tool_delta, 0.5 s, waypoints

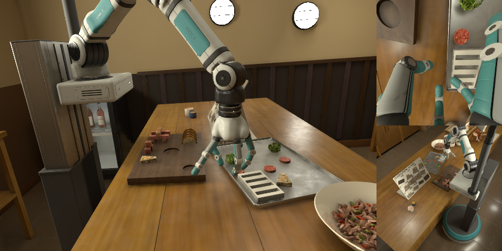R 101 322 615, 0 100 0, 73 0 -68, 50, tips 0 -33 146, 113 -37 129, 20 27 147, -19 26 147, -113 -36 129. Base. Camera 402, -2 30 95, 100 7 0

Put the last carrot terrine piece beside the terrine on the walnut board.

R607614499500500500499t500500500i499500500m500500500r500500500l500500500 B500500500
